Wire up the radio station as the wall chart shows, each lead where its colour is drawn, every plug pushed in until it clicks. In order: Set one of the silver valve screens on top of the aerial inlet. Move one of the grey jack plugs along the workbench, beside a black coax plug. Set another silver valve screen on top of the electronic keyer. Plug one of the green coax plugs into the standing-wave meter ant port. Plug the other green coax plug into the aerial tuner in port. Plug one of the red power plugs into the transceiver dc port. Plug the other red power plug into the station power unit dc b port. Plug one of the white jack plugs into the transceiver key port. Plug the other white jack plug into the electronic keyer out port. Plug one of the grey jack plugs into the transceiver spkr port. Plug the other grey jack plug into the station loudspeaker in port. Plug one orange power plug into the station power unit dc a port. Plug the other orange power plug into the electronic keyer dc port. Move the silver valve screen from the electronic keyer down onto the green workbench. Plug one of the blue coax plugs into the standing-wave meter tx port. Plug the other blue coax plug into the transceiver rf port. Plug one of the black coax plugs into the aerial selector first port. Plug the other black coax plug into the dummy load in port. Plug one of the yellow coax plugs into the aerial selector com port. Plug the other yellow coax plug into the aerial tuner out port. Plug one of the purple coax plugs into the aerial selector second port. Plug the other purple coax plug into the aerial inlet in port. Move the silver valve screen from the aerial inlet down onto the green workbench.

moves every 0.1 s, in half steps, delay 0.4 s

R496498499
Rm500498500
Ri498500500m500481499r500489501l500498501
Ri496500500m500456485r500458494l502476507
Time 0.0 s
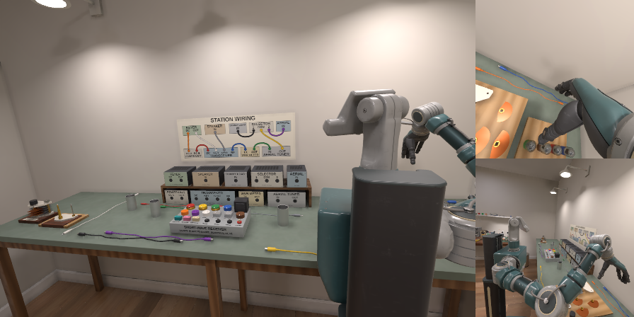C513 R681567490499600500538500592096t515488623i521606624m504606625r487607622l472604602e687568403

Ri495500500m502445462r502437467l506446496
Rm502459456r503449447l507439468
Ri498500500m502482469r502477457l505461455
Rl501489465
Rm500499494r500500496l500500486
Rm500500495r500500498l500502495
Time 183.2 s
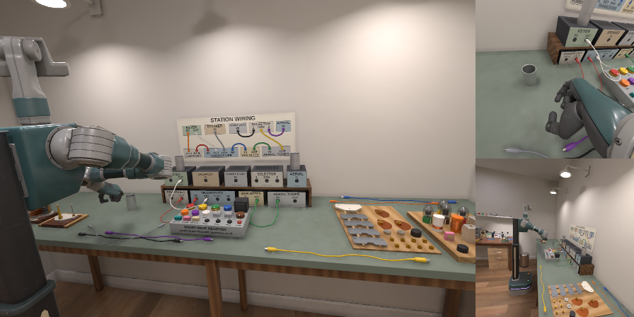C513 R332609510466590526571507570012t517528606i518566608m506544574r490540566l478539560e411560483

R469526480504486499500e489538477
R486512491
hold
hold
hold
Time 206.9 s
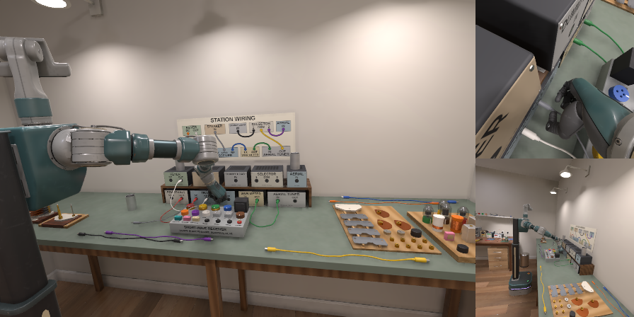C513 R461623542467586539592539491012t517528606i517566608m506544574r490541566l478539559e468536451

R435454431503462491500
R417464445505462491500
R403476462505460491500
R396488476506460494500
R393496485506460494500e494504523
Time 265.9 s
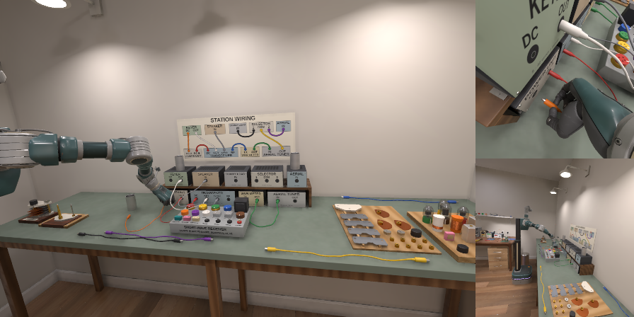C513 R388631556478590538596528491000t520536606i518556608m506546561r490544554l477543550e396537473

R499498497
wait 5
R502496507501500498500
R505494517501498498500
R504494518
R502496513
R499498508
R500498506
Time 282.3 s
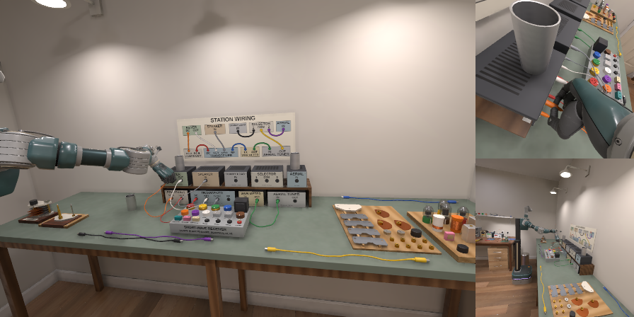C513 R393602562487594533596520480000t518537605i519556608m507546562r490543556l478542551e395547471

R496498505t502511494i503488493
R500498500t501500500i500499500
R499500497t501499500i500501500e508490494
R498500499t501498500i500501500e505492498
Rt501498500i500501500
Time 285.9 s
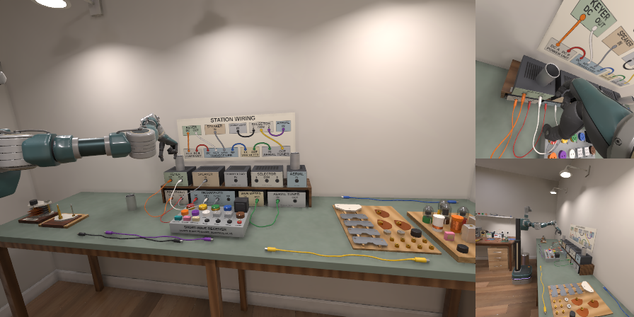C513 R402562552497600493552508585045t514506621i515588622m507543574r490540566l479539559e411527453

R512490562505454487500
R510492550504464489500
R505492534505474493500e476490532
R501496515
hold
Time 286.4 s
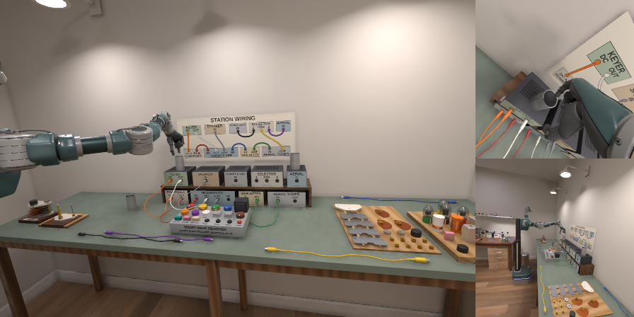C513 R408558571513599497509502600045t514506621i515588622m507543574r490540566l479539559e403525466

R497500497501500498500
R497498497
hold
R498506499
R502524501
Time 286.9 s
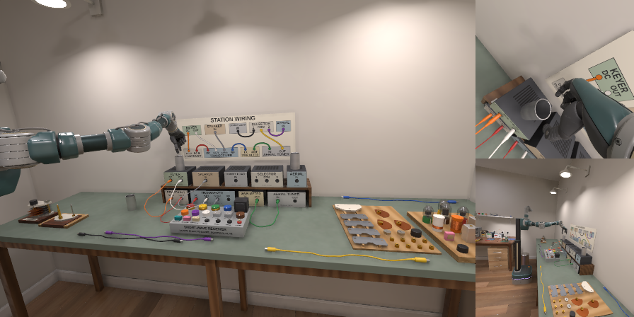C513 R409557578517599501494500600045t514506621i515588622m507543574r490540566l479539559e398524472

R503542503
R504554501
R500552500
R499544497
R496528499
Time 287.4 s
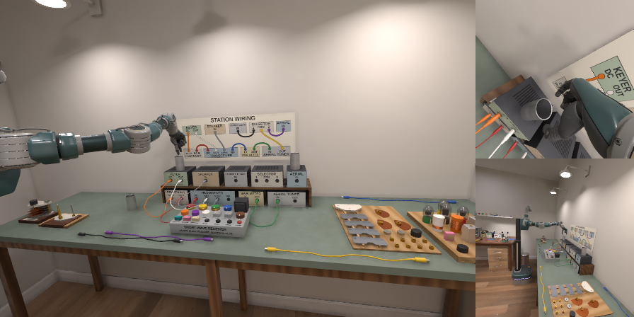C513 R410560578517599501494500600045t514506621i515588622m507543574r490540566l479539559e398525472

R497514497
hold
Rm499500501
hold
Rt500502497i500496494
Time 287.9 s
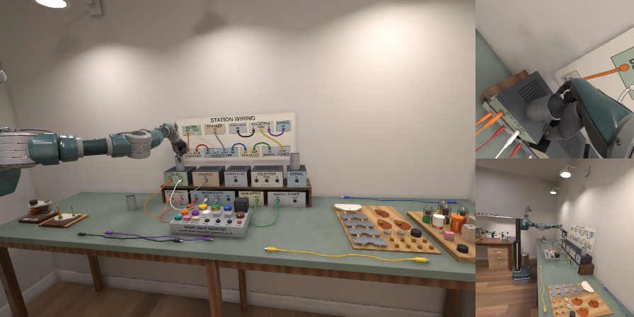C513 R411571579517599501494500600045t514506621i515588622m507543573r490540566l479539559e398530472

Rt501506491i500495492m500500501
Ri500496492
Rt501505492i501496493
Rt501505493i501495493
Rt501505495i501495495
Rt500500501i501496497
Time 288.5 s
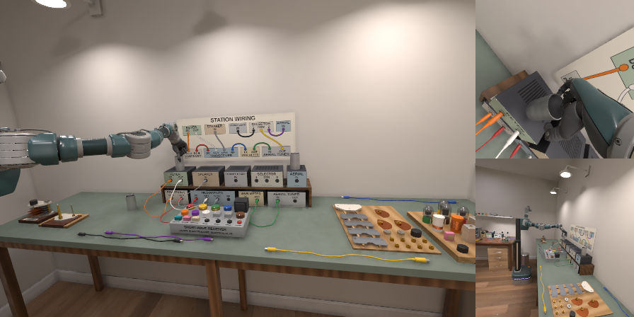C513 R411571579517598502494499600038t515510616i515583616m506543573r490540566l479539559e398530472

Ri500496499
Rt499498502i500495500
Rt500501500i500499500
Rt500504499i500498499m500501500r500500499l500500499
Rt500507499i500496498m500500497r500500497l500500497
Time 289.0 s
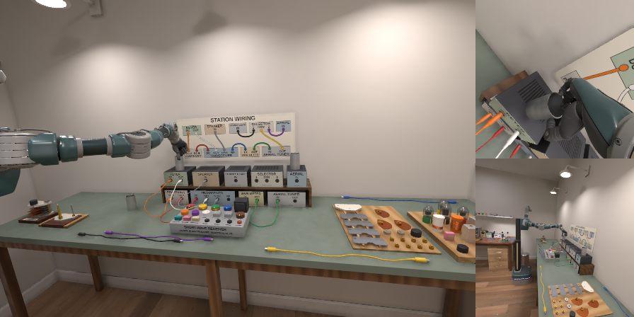C513 R411571579517598502494499600031t516514609i516576608m506543574r490540566l479539559e398530472

Rt500507499i501495498
Rt501507498i501494499m500500497r500500497
Rm500500497r500500497l501501498
Rm500500497l501501498
Rt500507498m500500497r500500497l501501498
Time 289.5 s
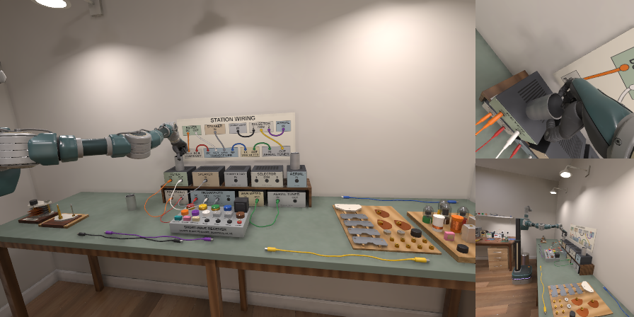C513 R411571579517599501494500600029t515515610i516574607m506544572r490540564l479540557e398530472

R493494495m500500497r500500497l500500498
R487482489m500500497l500500498
R475474481m500500497r500501497l500500498
R458478464
R437490450498498499500m500501498l500501499
R426498440e531498456
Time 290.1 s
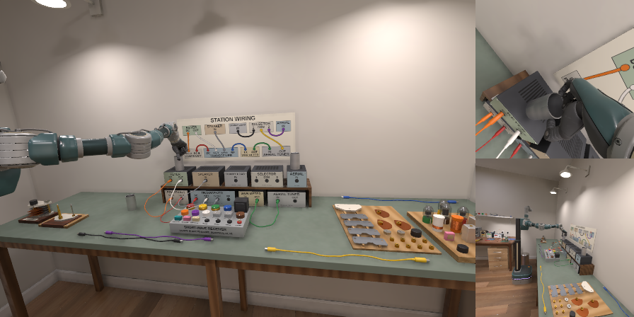C513 R410571578517599501494500600028t516515609i517573607m506544566r490540559l479541553e398530472

R419500435r499501499l500501499
R416498432
R412498431
R412500431
R414500431500500500500
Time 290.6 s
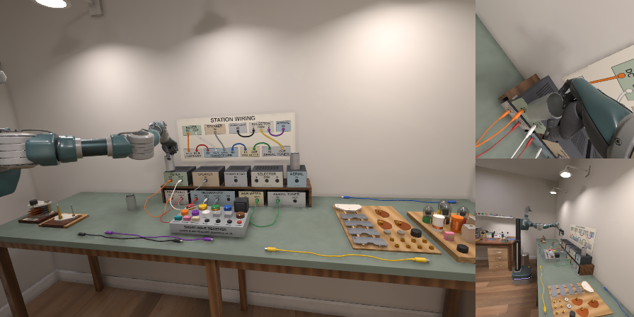C513 R397568567518598501493501600029t516515609i517574607m506545563r490541557l478541552e405530463

R420498433
R424502439
R437514450
R453532464
R477558481e501518492
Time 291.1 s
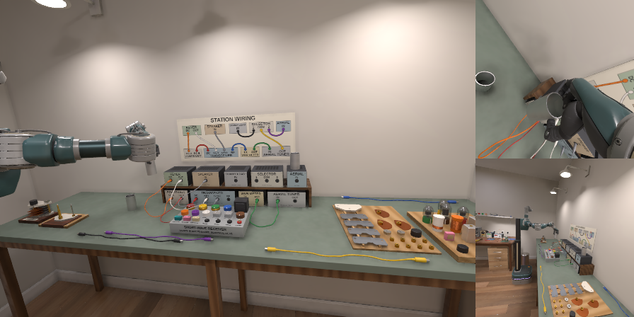C513 R376568550518598501493500600029t516515609i517574607m506545563r490542556l478542551e410530454

R492582493e501522490
R499598497
R499604497
R496606499
R498604499
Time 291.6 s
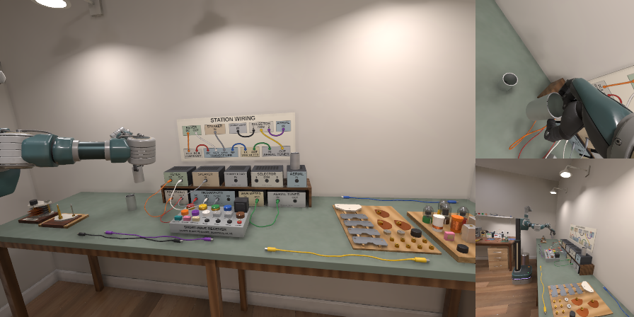C513 R365577541518598501493501600029t516515609i517574607m506545563r490542556l478542551e410533452

R498596499
R499586497
R497572497e491524501
R497558497
R498540499
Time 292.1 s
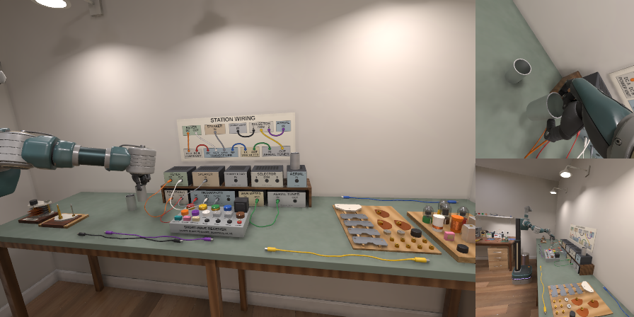C513 R365603541518598500493501600029t516515609i517574607m506545563r490542556l478542551e409543451

R498528499
hold
R499504497
hold
hold
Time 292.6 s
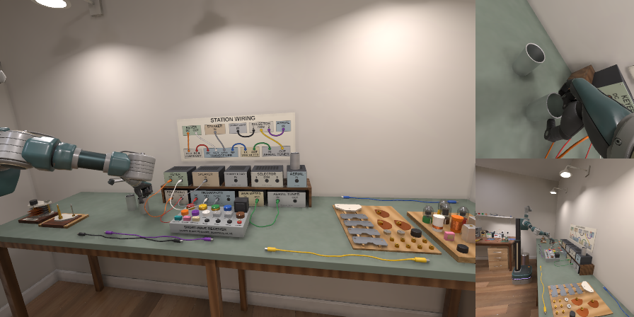C513 R365619541517598501493501600029t516515609i517574607m506545563r490542556l478542551e407549451

Rt501506499i501494497r500501499
hold
R497496501
hold
hold
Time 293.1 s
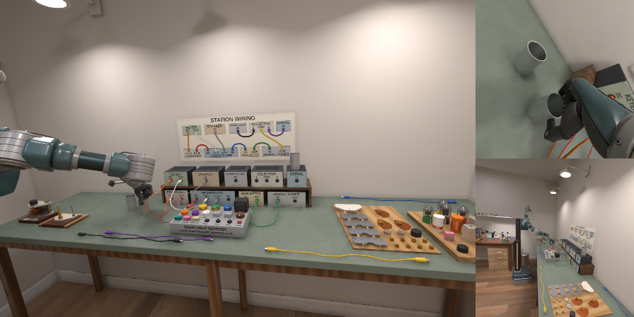C513 R365620540517598501493501600029t516515609i517574607m506545563r490542556l478542551e406550451

R496498499
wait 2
R502498494
R508500490
R512500485
R512498483
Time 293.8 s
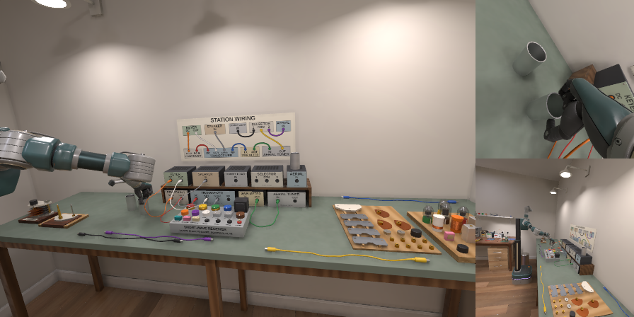C513 R365620541517598501493501600029t516515609i517573606m506545563r490543556l478542551e406550451

R514498484
R517500483
R517500483502502501500
R517500483
R514500484
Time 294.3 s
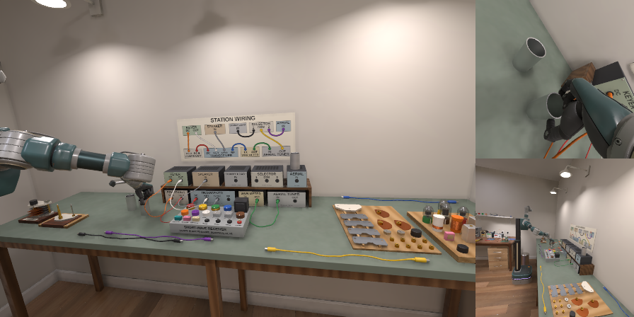C513 R367620539518598501493501600029t516515609i517573606m506545563r490543556l478542551e408549449

R512498485t500507498i500495499
R508500490
R502504494
R499506497
hold
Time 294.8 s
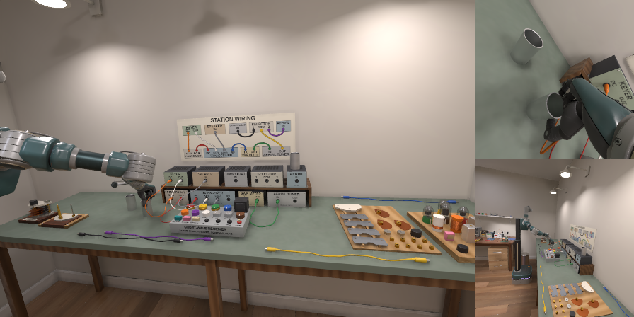C513 R372621535517599501494500600029t516515609i517573606m506545563r490543556l478542551e410548444

hold
hold
Rt500505501i500496502m500500501r500500501l500500501
Rt500499508i499504510m500500502r500499504l500500503
Rt499493512i499511514m500497507r500498508l500499505
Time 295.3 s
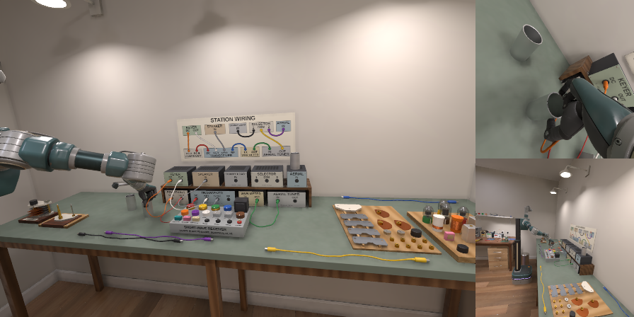C513 R373621533517599502494499600028t516516608i517574607m506545563r490543556l478542551e411548442

R496502499t498491510i499513511m500499506r500499505l501498507
Rt500493505i500510506m500500506l501498505
Rt499497502i500504502m500500505r500500502
Rt501499501m500500505
Rt500498500m500501506r500500502l500500501
Rm500501507r500500502
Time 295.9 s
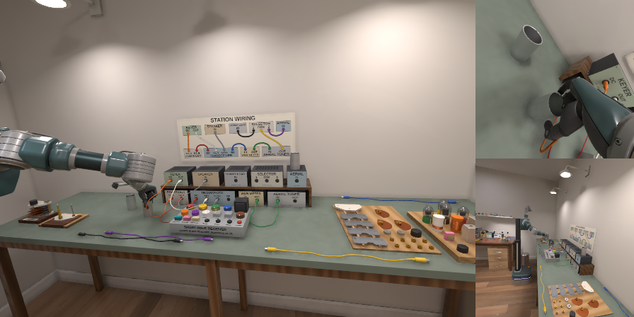C513 R373621534517599502494499600039t515510619i515584621m506543568r490541562l478541556e410548442

hold
Rm500501503
Rm499500502r500499501
Rt499500501m499500501
Rt500500501m499501500
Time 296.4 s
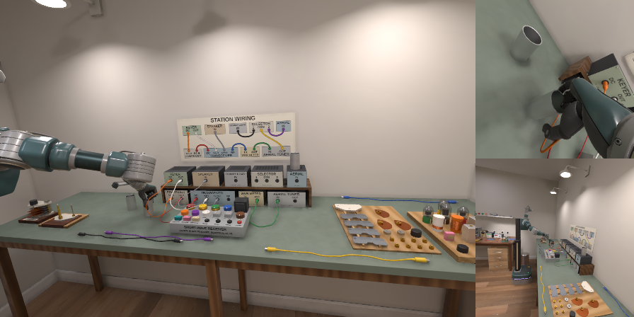C513 R373621534517598502494499600045t515506621i515589623m506544576r490541565l478540559e410548442

Rm500501499
R497502497t501500500m500500497
R497492497m500498497
R497478497t500500499m500498497
R499466497m501499498
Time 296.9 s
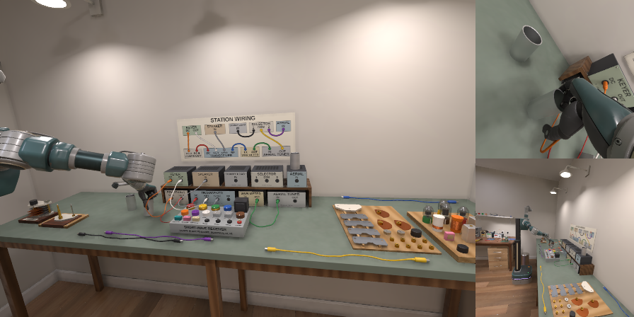C513 R373621534517598502494499600046t514505622i515589623m506544579r490540566l478540559e410548442

R498460499
R498460499t499500500m500500499
R496464501
R490472503
R484480509e497494516
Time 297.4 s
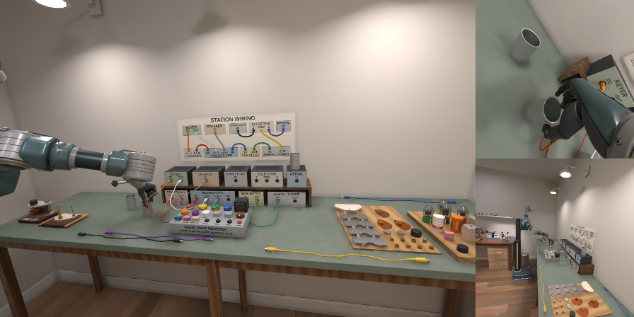C513 R373617533517599501494500600045t515505621i515589623m506543575r490540566l478540559e411546442

R477486517e493496525
R472488524
R470490524
R472490520
R478492515
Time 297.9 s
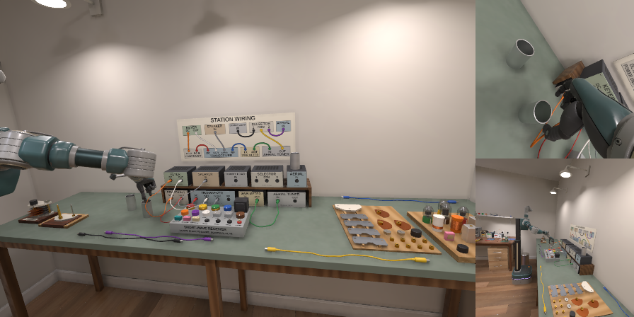C513 R372610534517598501494500600045t514505621i515589623m506543574r490540566l478540559e412544443

R483494511
R490496505
hold
hold
hold
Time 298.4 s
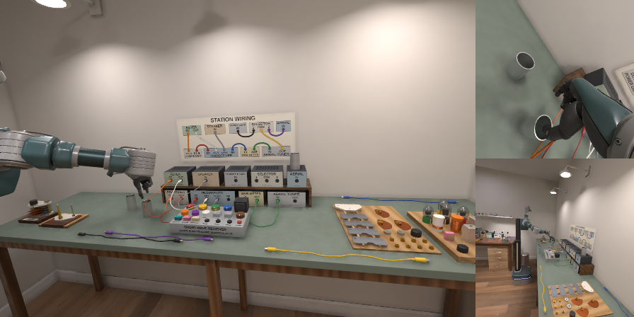C513 R365607540517599501494500600045t514505621i515589623m506543574r490540566l478540559e409545450

hold
R487482495501510504500t501499502i500502503
R474466491501522509500t504497503i500503503
R464462487501534515500t503497503
R461472484502544520500t500498501
R457482483505550523500
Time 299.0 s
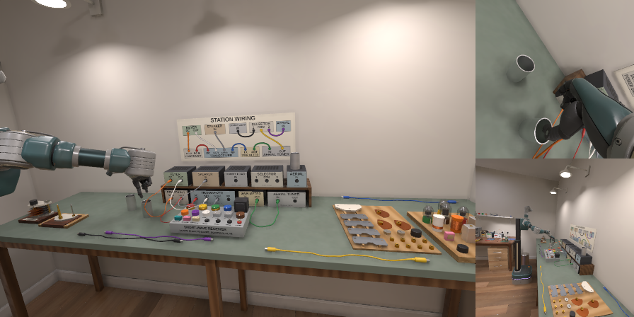C513 R364607541517599501494500600045t514505621i515589623m506543574r490540566l478540559e408545451

R455486482507552522500
R455486484510552520500e481518523
R455486484510552520500
R455488484512552519500
R454490481515552518500
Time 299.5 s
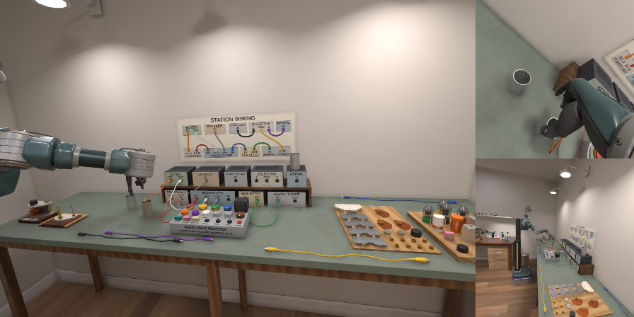C513 R356600538503600500525500597050t516502624i515592626m506543574r490540566l478540559e406547454

R452492481517552517500
R453492483517552517500
R455492484516548514500e460534530
R459492485518544510500
R466494488514536507500
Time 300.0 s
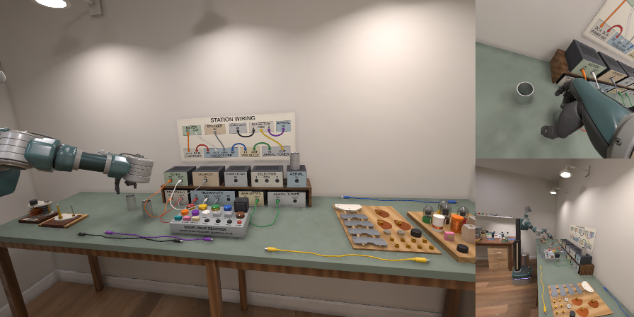C513 R345597534488599512566499576050t515502624i515592626m506543574r490540566l478540559e401554459

R474496491511528506500
R485496495
hold
R499498497501500498500
hold
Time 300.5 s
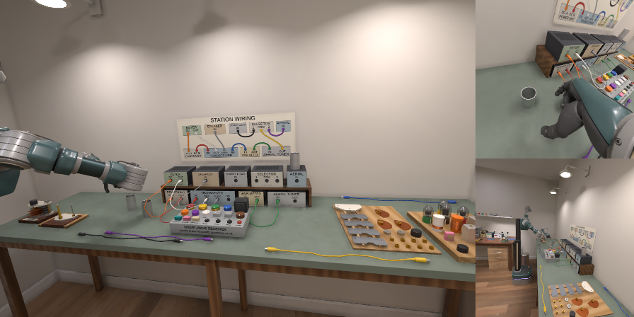C513 R334595531485594532590500543050t515502624i515592626m506543574r490540566l478540559e390563467

hold
R496500499500500500500
hold
R498500499
B500498500
